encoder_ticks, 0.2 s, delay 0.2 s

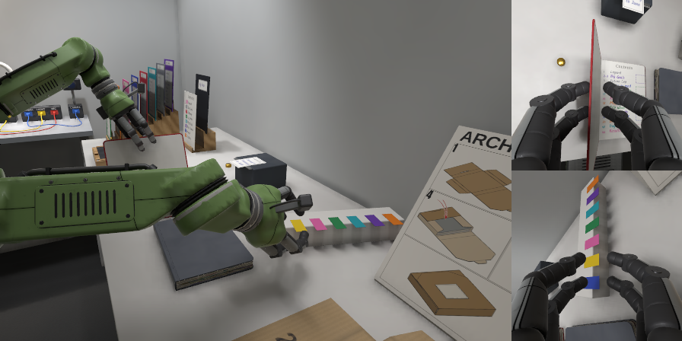R joints 17 -11 64 38 62 -59 106, 688 -241 84, 78 34 -52, -20 -66 -72, 26, tips 18 -21 146, 18 21 146, -18 21 146, -18 -21 147. L joints 15 -35 77 75 56 -111 122, 521 225 137, 48 -23 -85, 3 -96 27, 15, tips 18 15 147, 18 -15 146, -18 -15 146, -18 15 146. Torso joints 679. Base. Camera 386 -660 379, 44 82 -35, 88 -47 2
2247,1924,2775,2481,2756,1374,3255,26,18,-21,146,18,21,146,-18,21,146,-18,-21,147,2217,1650,2920,2904,2689,780,3436,15,18,15,147,18,-15,146,-18,-15,146,-18,15,146,679,0,0,2048

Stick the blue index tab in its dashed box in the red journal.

2243,1922,2771,2479,2755,1391,3264,26,18,-21,147,18,22,147,-18,22,146,-18,-21,147,2217,1650,2919,2904,2689,781,3435,14,18,15,147,18,-15,146,-18,-15,146,-18,15,146,679,0,0,2048
